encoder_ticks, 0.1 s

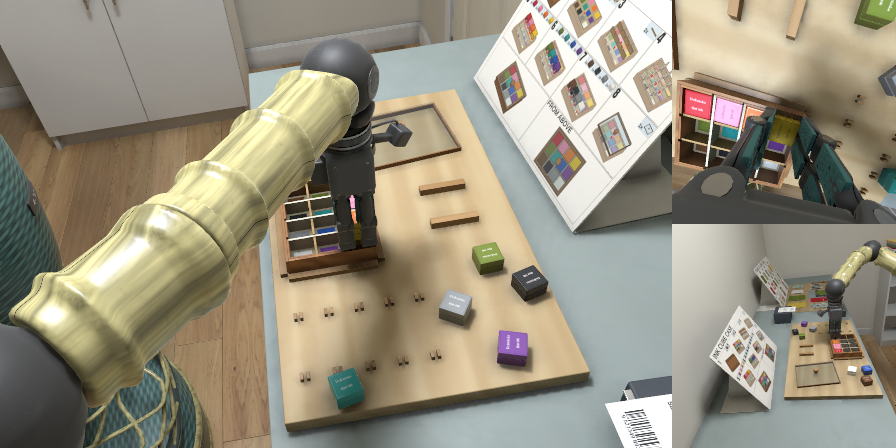R joints 132 55 53 115 111 81 61, 649 -280 77, 0 0 -100, -18 -98 0, 32. Torso joints 444. Camera 499 -866 691, 15 69 -71, 95 -30 -10
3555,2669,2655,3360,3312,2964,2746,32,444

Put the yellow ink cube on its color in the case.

3553,2669,2652,3364,3304,2959,2751,43,444
